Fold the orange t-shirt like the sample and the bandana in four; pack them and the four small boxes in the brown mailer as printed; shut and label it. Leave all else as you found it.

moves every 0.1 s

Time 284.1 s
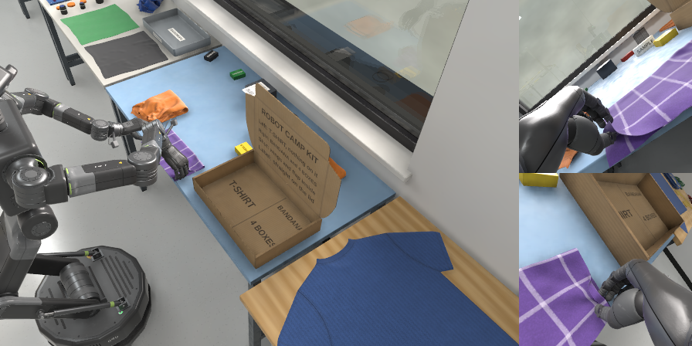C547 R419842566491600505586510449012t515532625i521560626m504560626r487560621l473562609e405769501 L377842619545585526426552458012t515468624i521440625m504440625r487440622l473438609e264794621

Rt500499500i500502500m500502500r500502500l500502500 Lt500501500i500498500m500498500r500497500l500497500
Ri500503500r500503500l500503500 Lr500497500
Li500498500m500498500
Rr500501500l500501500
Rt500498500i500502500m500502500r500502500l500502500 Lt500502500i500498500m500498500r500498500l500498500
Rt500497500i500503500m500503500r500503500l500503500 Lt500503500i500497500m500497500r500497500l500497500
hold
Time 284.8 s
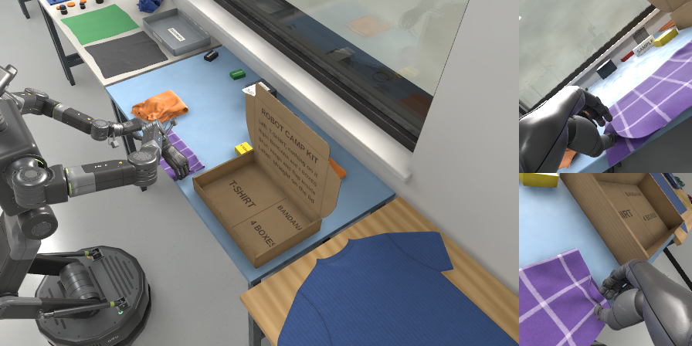C547 R419842566491600505586510449019t515530625i521564626m504564626r487565621l473567609e405769501 L377842619545585526426552458019t514470625i521436625m504436625r487436622l473433609e264794621

Ri500501500r500501500
hold
hold
R502494495t500498500i500501500m500502500r500501500l500501500 L494498502t501501500i500499500m500499500r500499500l500499500
R505487492i500502500r500502500l500502500 L487495506t501502500i500498500m500498500r500498500l500498500
R507479490t500496500i500503500m500503500r500503500l500503500 L482490510t500503500i500497500m500497500r500497500l500497500
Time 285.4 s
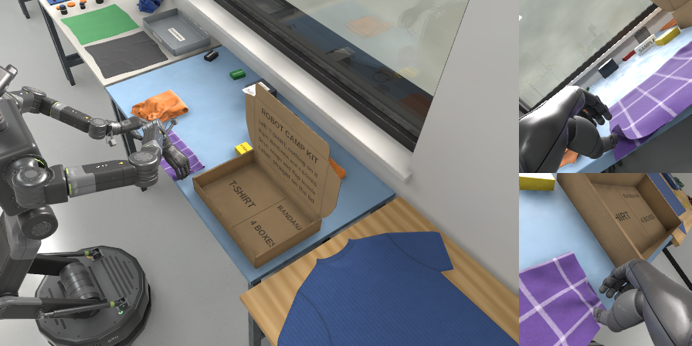C547 R420839564491600505586510449024t515527624i521567626m504567626r487567621l472569609e406767499 L374841621545585526426552458024t515473625i521433625m504433625r487433622l473431609e262793622

R507472489500499500500t500498500i500502500r500502500l500502500 L480485512i500498500m500498500
R507467490500497499500t500496500i500504500m500504500r500503500l500503500 L483476511499501501500t500504500i500497500m500496500r500496500l500497500
R507466491500495499500t500499500i500502500m500502500r500502500l500502500 L488469509499503502500t500502500i500498500m500498500r500498500
R506467491499491498500t500497500i500503500m500503500r500503500l500503500e509478486 L494469506498507505500t500503500i500497500m500497500r500497500l500497500
R505471491499487497500e508478486 L498475503497510508500
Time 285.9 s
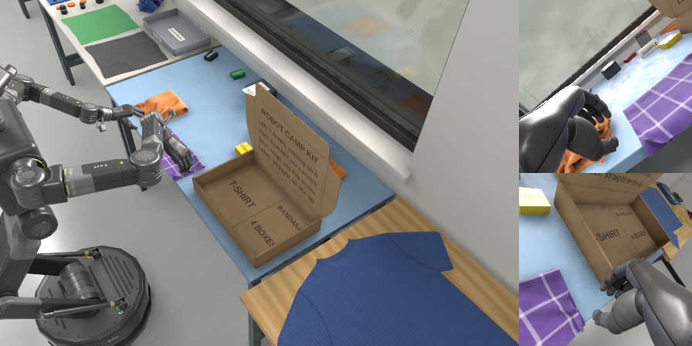C547 R423822560494600504591507459032t515523624i521571626m504571626r487571621l472573609e411758492 L367828626542588521420547462032t515477624i521429625m504429625r487429622l473427609e253781627

R505473492499485497500t500497500i500503500m500503500r500503500l500503500 L500477502497511509500t500503500i500497500m500497500r500497500l500497500
R505475493499485497500i500501500m500501500r500501500 L500480501497512509500m500498500
R504478493499486497500t501498500i500502500m500502500r500502500l500502500 L501483501497511509500t500503500i500498500m500498500r500498500l500498500
R503482494499488497500t501498500 L502487502497509508500
R502488496499491498500l500501500 L502492501497507506500m500499500
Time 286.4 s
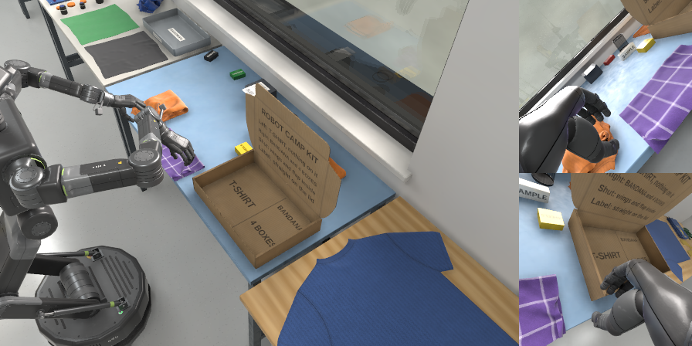C547 R426811557499600501598501483038t515520624i521574626m504574626r487574622l472576609e415750484 L367820627531595509408532476039t515480624i521426625m504426625r487426622l473424609e254767631

R501492497499494498500t500499500r500501500 L501495501498505504500
R500495498500497499500 L500497500499503502500
hold
hold
R500500499500500500500 L500499498
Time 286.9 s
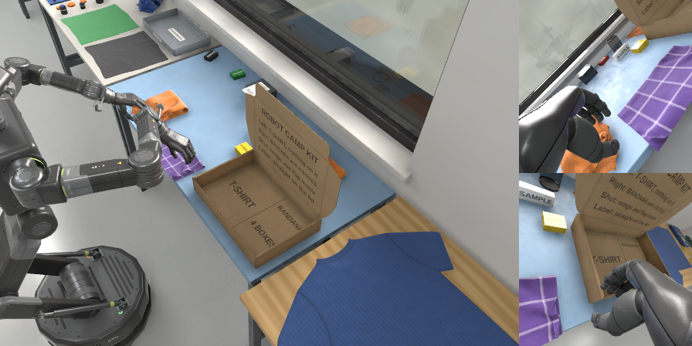C547 R426809556500600500599500487039t515520624i521574626m504574626r487575622l472576609e415748482 L367819628529596506407529479039t515480624i521426625m504426625r487426622l473424609e255765632

hold
hold
R499499498 B503498500
B514494500
B528487500
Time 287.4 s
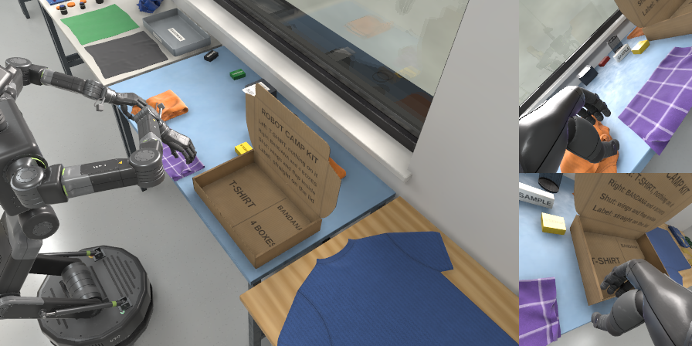C547 R429809557501600500599499487039t515520624i521574626m504574626r487575622l472576609e418749483 L370818628529595507407530479039t515480624i521426625m504426625r487426622l473424609e257765632

B540481500
B547478500
B549477500
B545479501
B536484501
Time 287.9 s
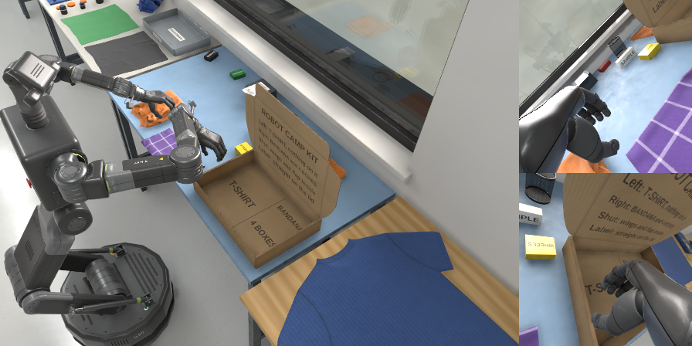C547 R458810562499600500599501487039t515520624i521574626m504574626r487575622l472576609e444749487 L399820633528596506407529479039t515480624i521426625m504426625r487426622l473424609e283765637

B523490500
hold
hold
hold
hold
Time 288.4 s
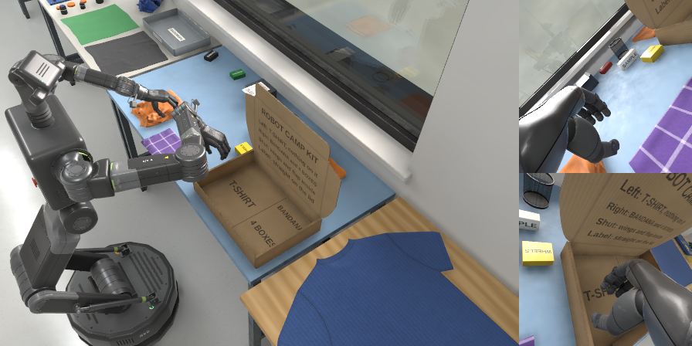C547 R459809562500600500599500487039t515520624i521574626m504574626r487575622l472576609e450748488 L401819633529595507407530479039t515480624i521426625m504426625r487426622l473424609e289764638

hold
hold
hold
hold
hold
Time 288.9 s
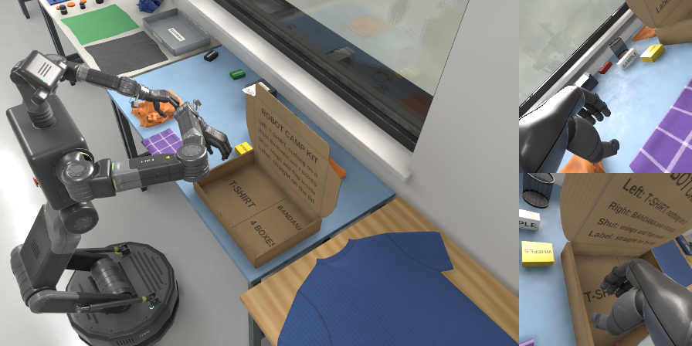C547 R461810563500600500599500487039t515520624i521574626m504574626r487575622l472576609e450749489 L402819634529596506407529479039t515480624i521426625m504426625r487426622l473424609e289765638

hold
hold
R500499496500497500500 L500499499500502501500
R499498492500493500500 L499499499500505501500t500501500i500499500m500499500r500499500l499499500
R498496488501490499500 L497499498501508502500
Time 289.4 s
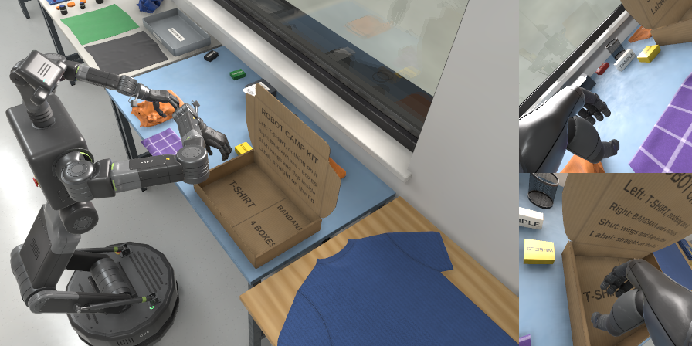C547 R460809561500600500600500493039t515520624i521574626m504574626r487575622l472576609e450748486 L402819634528596505405528484040t515481624i521426625m504425625r487425622l473423609e289764638

R498495486501487499500 L496499498501511502500l500499500
R498495483501484499500 L496500497501513503500l500499500
R498495482501483499500 L495501497501514503500i500499500r500499500
R498495481501482499500 L495501497501514504500
R498495482501482499500e500494467 L494502497501514504500t500501500m500499500l500499500
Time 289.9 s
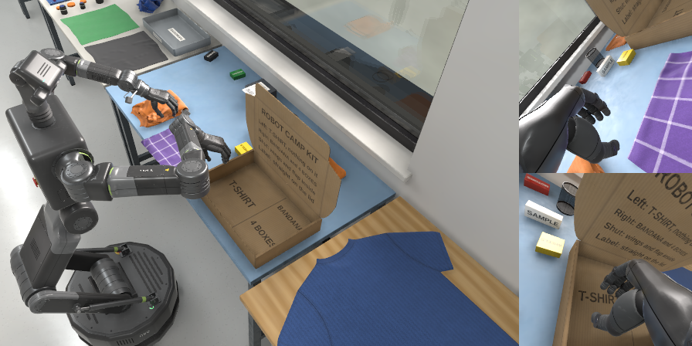C547 R459807552502600502597497524039t515520624i521574626m504574626r487575622l472576609e452747471 L399820633522597501403522508041t515481624i521425625m504425626r487424622l472422609e290759639

R498495481501482499500 L494503495500515503500
R498495481501483499500 L493503495500515503500i500499500r500499500
R497496481501482499500 L493504495501515504500
R497494482501482499500 L493504495501514503500t501501500m500499500l500499500
R498495481501483499500 L492505494501514503500
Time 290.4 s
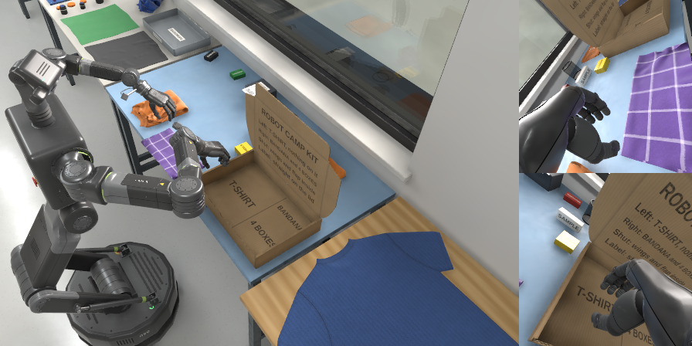C547 R459805543504600504584495554039t515520624i521574626m504574626r487575622l472576609e450745451 L395823630516599496407516534043t515482624i521424625m504424626r487423622l473421609e291759639

R498495481501483499500 L491506495501515503500t500501500i500499500
R498495482501482499500 L492506494501515503500t500501500
R498495482501482499500 L492507494501514504500
R498495481501482499500 L492508494501514504500
R498495481500482499500 L491509494501515503500
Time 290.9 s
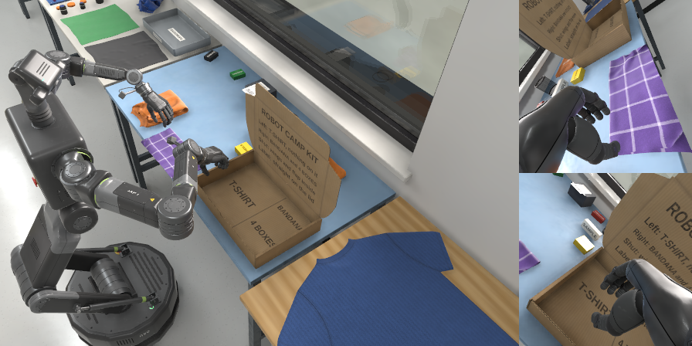C547 R458803533504600507561492579039t515520624i521574626m504574626r487575622l472576609e444745433 L391828627509599495419510558045t515483624i522423625m504423626r487423622l473421609e294761639

R498495482500482499500 L491512493501515502500
R498495482501482499500 L490516493501514502500
R498495484501484500500 L489517493502513502500
R498496486501486500500 L490517493502512502500
R499497488501488499500 L492515494501509502500e506503501
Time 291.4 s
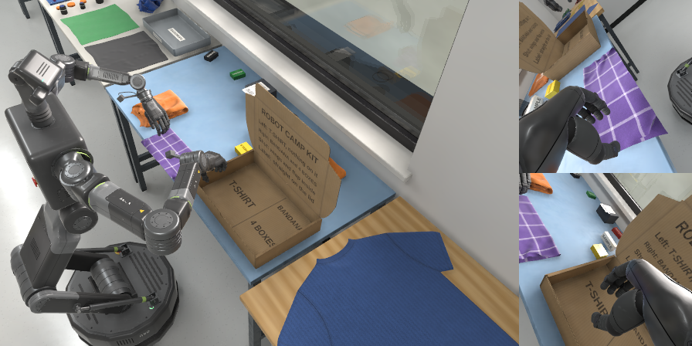C547 R457801525503600510535490593039t515520624i521574626m504574626r487575622l472576609e437745421 L385836624504600496435506576045t515483624i522423625m504423626r487423622l473421609e298765639

R499497491500491499500e494499491 L494510496501506501500
Re499496497 L497504498501503500500
R500498499500499500500
hold
hold
hold
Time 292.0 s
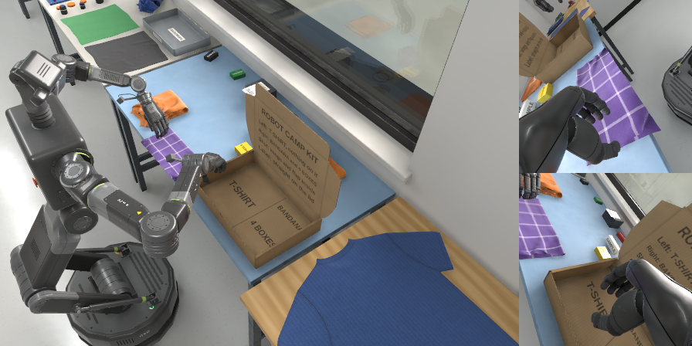C547 R457800523503599510530490595039t515520624i521574626m504574626r487575622l472576609e436744419 L384839623503600496438505579045t515483624i522423625m504423626r487423622l473421609e299765639

hold
R499500500 L500500500
R499500501 L500500501
hold
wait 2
L499508500
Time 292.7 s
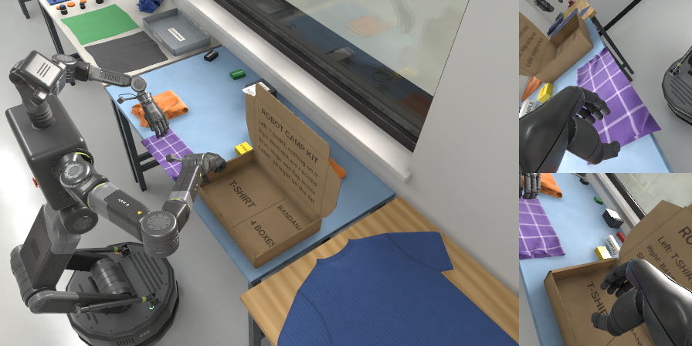C547 R457800524503599510530490595039t515520624i521574626m504574626r487575622l472576609e436744419 L384839623503600496438505579045t515483624i522423625m504423626r487423622l473421609e299766639

L499516500
L499514500
L500507501
L500504500
L500503500
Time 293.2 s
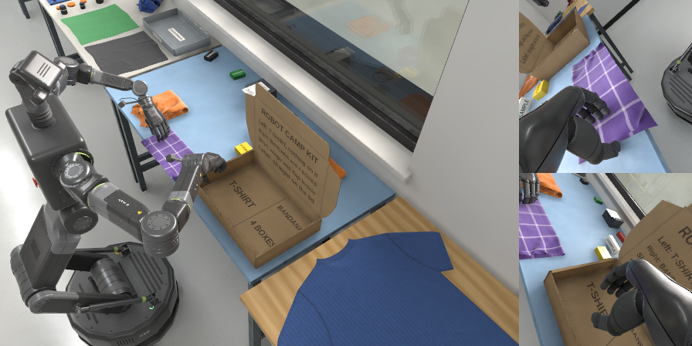C547 R457800524503599510530490595039t515520624i521574626m504574626r487575622l472576609e436744419 L384844624503600496438505578045t515483624i522423625m504423626r487423622l473421609e300768639

L499503499
hold
Lt500497500i499502500m500501500r500501500l500501500
Lt500492499i499504499m500502499
L499503500499501500500t501487498i500506499m500504499r500503500l500503500
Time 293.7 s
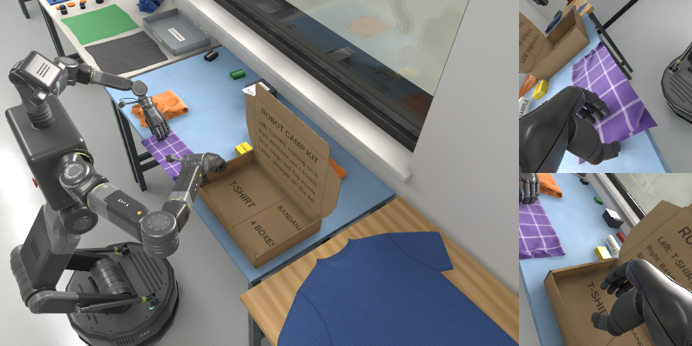C547 R457800524503599510530490595039t515520624i521574626m504574626r487575622l472576609e436744419 L384844624503600497438504578043t515483624i521425625m504424625r487424622l473421609e300768639

Lt501479496i500509498m500506498
R500499500 Lt502479496i500510499m500506499r500506500l500506500
Lt499508502i500497501m500499501r500501500l500501500
Lt499518504i500493502
Lt498520503i500491501
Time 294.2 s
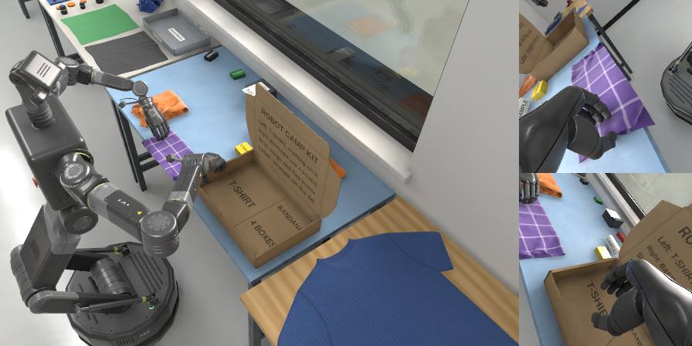C547 R457800524503599510530490595039t515520624i521574626m504574626r487575622l472576609e436744419 L385845623503600496439505579028t516471623i521429625m504427625r487427622l473425609e301769639

Lt499517502i500497500
Lt499514501
Lt500501500i500501500r500504500l500504500
Lt500491499i500504500m500502500l500505500
Lt501483497i500507499m500504499r500504500
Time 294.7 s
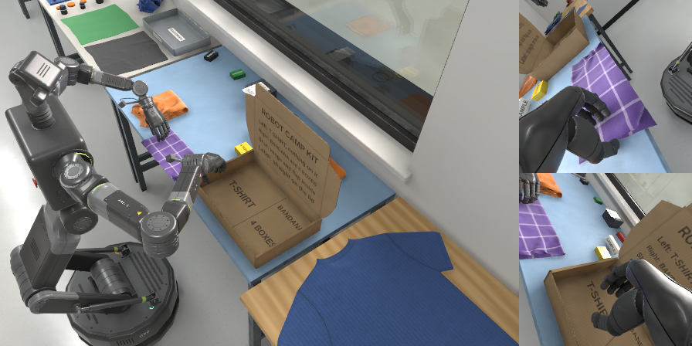C547 R457800523503599510530490595039t515520624i521574626m504574626r487575622l472576609e436744419 L384844624503600497439504579037t515479624i521427625m504427625r487430622l473428609e300768639

Lt501477495i500510498m500506498r500498500l500498500
Lt500504501i500499500m500500501
Lt499514503m500498501
Lt499519504i500494502
Lt499516502m500498500
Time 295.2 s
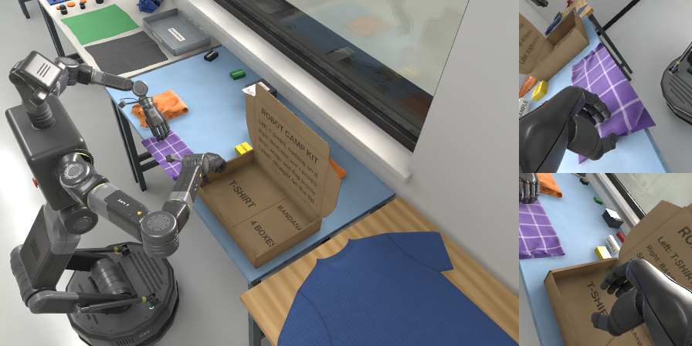C547 R457800523503599510530490595039t515520624i521574626m504574626r487575622l472576609e436744419 L385845623503600496439505579028t516472624i521429625m504429625r487428622l473426609e301769639

Lt499514501i500499500
Lt499513501i500501500
Lt500500501i500502499r500505500l500505500
Lt500490499i500505499m500502499r500506500l500506500
Lt501481496i500509498m500505499
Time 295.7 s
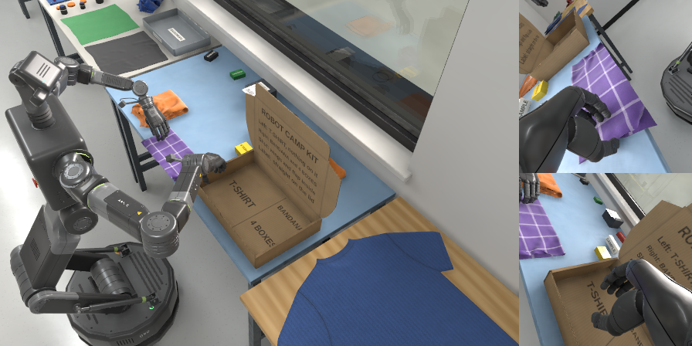C547 R457800523503599510530490595039t515520624i521574626m504574626r487575622l472576609e436744419 L384844624503600497439504579033t515478624i521430625m504428625r487432622l473430609e300768639

Lt502477494i500511498m500506499r500498500l500498500
Lm500505499r500502500l500502500
Lt500494499m500503500r500504500l500504500
Lt499507503i500498501m500501501r501506500l500506500
Lt499510504r501505500l500504500
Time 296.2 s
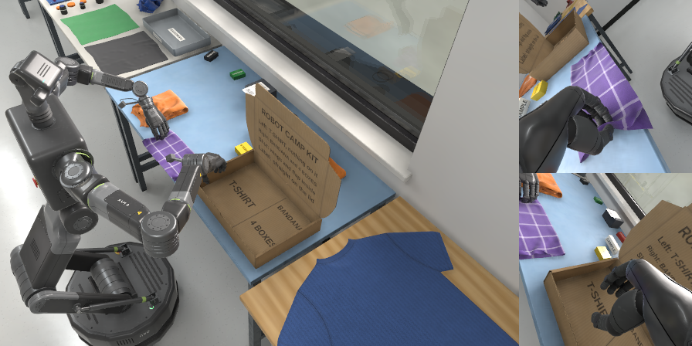C547 R457800524503599510530490595039t515520624i521574626m504574626r487575622l472576609e436744419 L384845623503600496439505579006t516458620i521440623m504435624r487436622l473434609e300769639

Lt499509503i500497502r500502500
Lt499507502i500497501r500499500l500499500
Li500497501m500499501l500499500
Lt500500501i500499500m500501500r500501500l500502500
Lt500496499i500502499
hold
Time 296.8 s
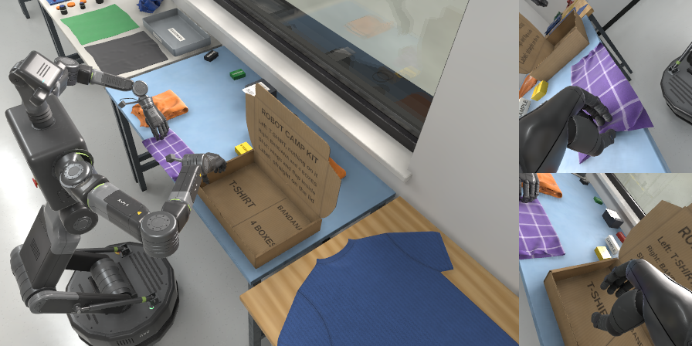C547 R457800524503599510530490595039t515520624i521574626m504574626r487575622l472576609e436744419 L384845624503600496439505579012t516464623i521437624m504435625r488438622l473437609e300769639

Lt500491497i500505499m500503499r500502500
Lt501488496i500506499m500504499
Lt502486495i500508498m500504499
Lt502484493i499510497m500505499l499501500
Lt502482491i499512496m500506498r500501500l499502500
Lt503481490i499513495r500502500
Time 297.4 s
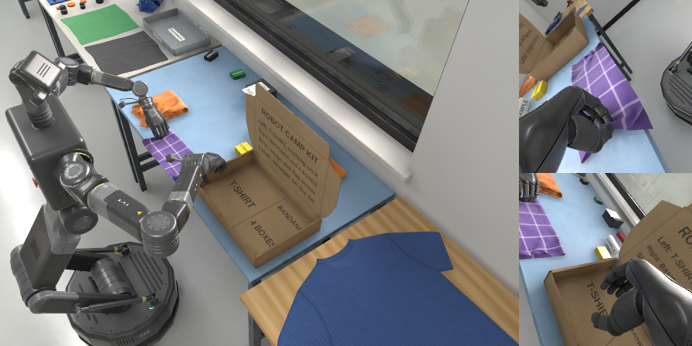C547 R457800524503599510530490595039t515520624i521574626m504574626r487575622l472576609e436744419 L384845624503600496439505579000t516455621i520441624m504440624r488441622l472439609e300769639

Lt503480490i500514495m501506498l500502500
Lt503479490m501506498r500502500
Lt503479489i499515495m501506498
Lm500507498r500502500l500501500
Lt503478489i499516494l500502500
hold
Li500517494m500507497r500501499
Lt503477488l500501500
Lm501508497r500501500
Lr500501500l500501500
hold
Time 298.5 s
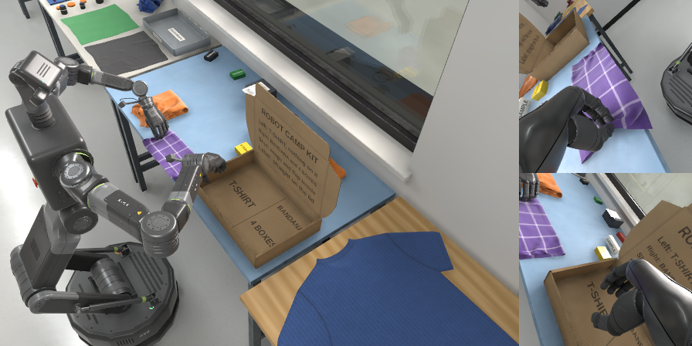C547 R457800524503599510530490595039t515520624i521574626m504574626r487575622l472576609e436744419 L384845624503600496439505579000t517455621i522441625m505442625r488445622l472443609e300769639

Li498517493
L499499499501500501500
L500495498503500502500
L503489496504500503500i500518493
L505484494505500504500
L506481492507500505500
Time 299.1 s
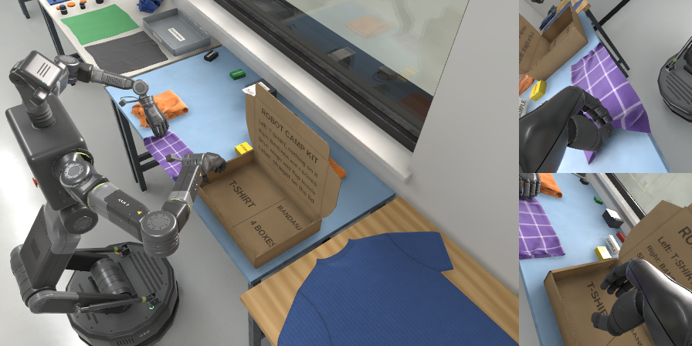C547 R457800524503599510530490595039t515520624i521574626m504574626r487575622l472576609e436744419 L385841622499600501439498579000t516455621i520441625m505442624r488445621l472444609e302766639

L507481490508500506500t503476487r500501500
L509482488508500506500l500501500
L510483488509500506500
L510485487508500506500e521486502
L510487487507500506500m500508497e523490500
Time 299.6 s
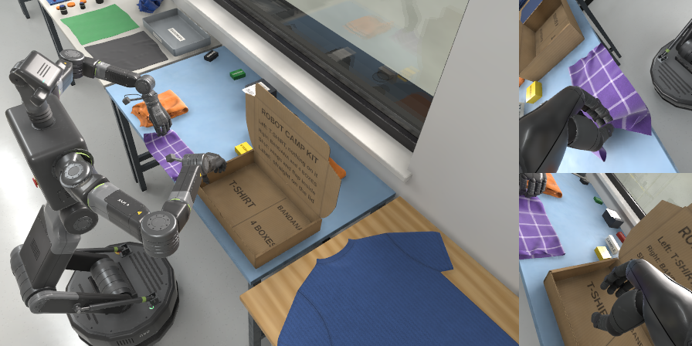C547 R457800524503599510530490595039t515520624i521574626m504574626r487575622l472576609e436745419 L390832617488598516440480577000t516455621i521441625m505442624r488446621l472444609e310760641

L509490488506500505500e521494499
L507493491505500504500
L503496495
L501497498
L499499499500500500500
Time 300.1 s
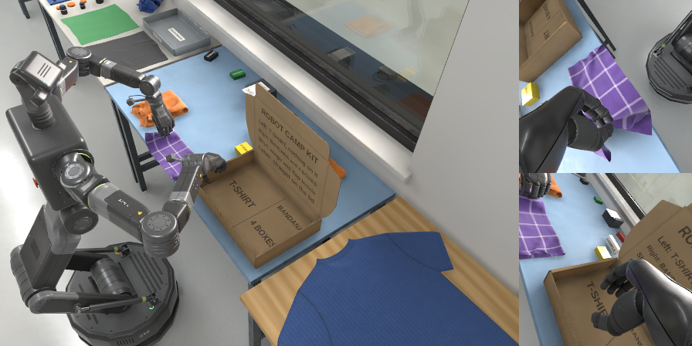C547 R457800524503599510530490595039t515520624i521574626m504574626r487575622l472576609e436745419 L393829613482596523441471575000t516455622i521441625m504442625r488446621l472445609e317758640

hold
hold
hold
L502496497502500501500
L504492494504500503500
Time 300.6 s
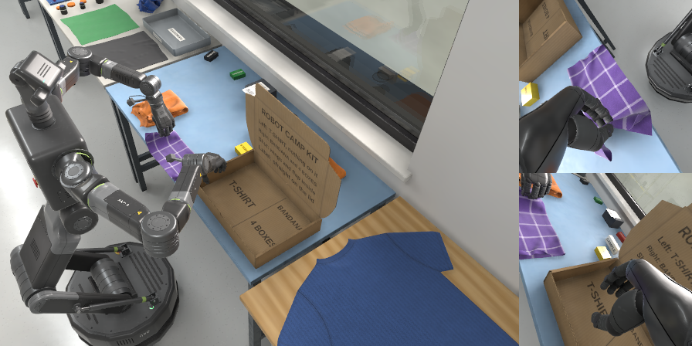C547 R457800524503599510530490595039t515520624i521574626m504574626r487575622l472576609e436745419 L393828612481595525442468575000t516455622i521441625m504442625r488446621l472445609e318758640

L507488490506500505500
L510486487508500506500
L511486484510500507500t503475487
L512487483511500508500
L513490483511500508500
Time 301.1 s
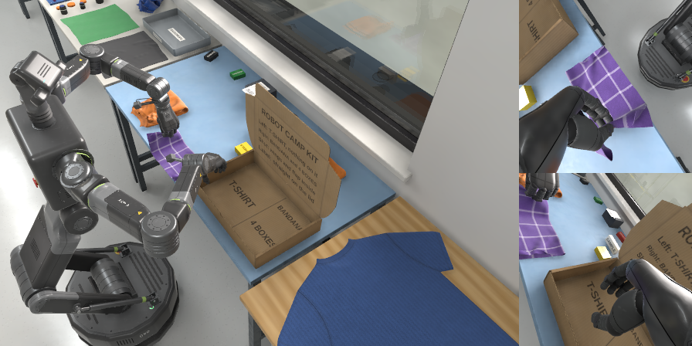C547 R457800524503599510530490595039t515520624i521574626m504574626r487575622l472576609e436745419 L399821605469586540447449568000t516455622i521441625m504442625r488446621l473445609e333753637

L513494483511500508500i499519493r500501500
L512498483511500509500m500508496l500501500e540491481
L512500483511500509500i500519492
L512500483511500508500t503474486i500519492
L512501483511500508500
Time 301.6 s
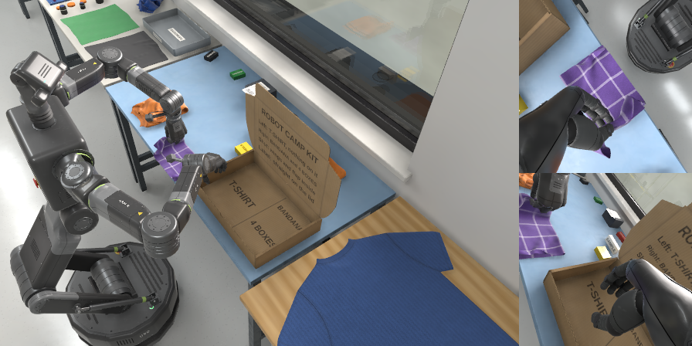C547 R457800523503599510530490595039t515520624i521574626m504574626r487575622l472576609e436745419 L406820597456570556457429555000t516455622i519441626m504443624r488447621l473445609e354749626

L512501483510500508500
L513502482510500508500m501508497
L514505482511500508500
L515508480511501508500
L516514478511501508500
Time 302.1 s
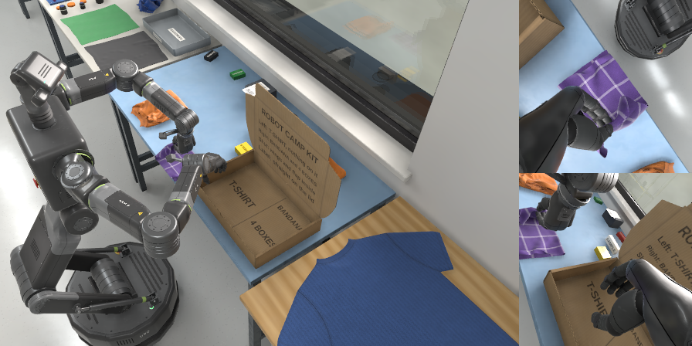C547 R457800524503599510530490595039t515520624i521574626m504574626r487575622l472576609e436745419 L414823587447550568470413539000t515455622i518441625m504443625r488447621l473445609e372752608

L516519478510500507500e525526454
L513520481507500504500e516530462
L510519484e509527472
L508516489e504523480
L505511492e502518485
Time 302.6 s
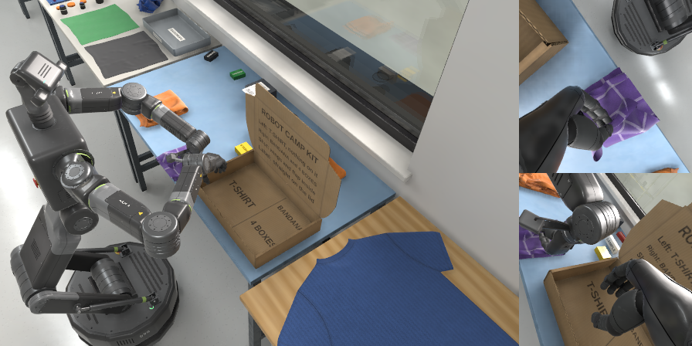C547 R457800524503599510530490595039t515520624i521574626m504574626r487575622l472576609e436744420 L420833579444541572475409532000t515455622i518441625m504443625r488447621l473445609e380766590

L502506496500500500500e501510491
hold
hold
hold
hold
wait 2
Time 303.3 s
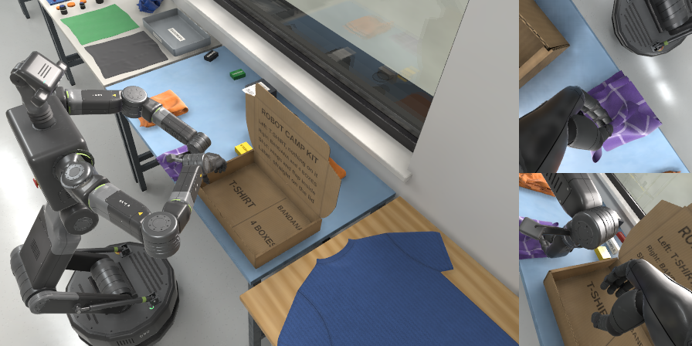C547 R457800524503599510530490595039t515520624i521574626m504574626r487575622l472576609e436745420 L421834578444541572475409532000t515455622i518441625m504443625r488447621l473445609e380768588

L498499501
hold
hold
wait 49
L501502496498500498500e499506498
L504505492496500496500e498511497
